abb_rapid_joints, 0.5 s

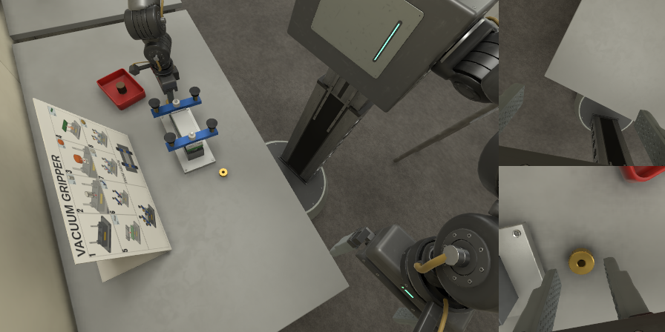R joints 85 55 -124 108 -54 -14 -25, 412 -401 48, 0 0 -100, -27 -96 0, 44. L joints 138 33 -133 95 -74 37 142, 533 342 434, 0 0 -100, 0 -100 0, 110. Torso joints 843. Base. Camera 714 206 840, -38 -25 -89, -73 67 12
T_ROB_R: MoveAbsJ [84.8,55.4,-123.5,107.9,-54.3,-13.6,-25.3], vmax, fine, tool0;
T_ROB_R: g_MoveTo 43.9;
T_ROB_L: MoveAbsJ [137.6,33.2,-133.5,94.7,-74.0,37.0,141.6], vmax, fine, tool0;
T_ROB_L: g_MoveTo 110.0;
Set_torso [843.1];
Set_base [0.0,0.0,0.0];

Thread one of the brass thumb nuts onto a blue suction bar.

T_ROB_R: MoveAbsJ [80.3,53.7,-123.5,103.8,-50.5,-14.6,-27.7], vmax, fine, tool0;
